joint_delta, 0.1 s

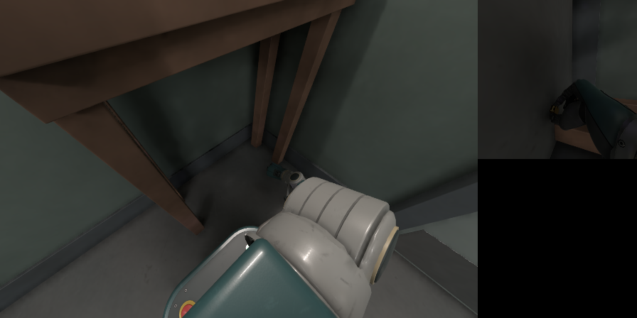R joints -29 28 20 76 100 -15 -126, 322 -516 13, 35 -57 -74, 86 51 2, 4, tips 14 33 125, 16 60 126, 6 44 74, -10 40 65, -22 39 59. Torso joints 106. Base. Head -42 55. Camera 104 -51 816, 43 -38 -82, -67 -74 0

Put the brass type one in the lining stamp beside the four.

R500500500500500500500496t502516495i502485495m500500498r500500498l501501498 B500500500
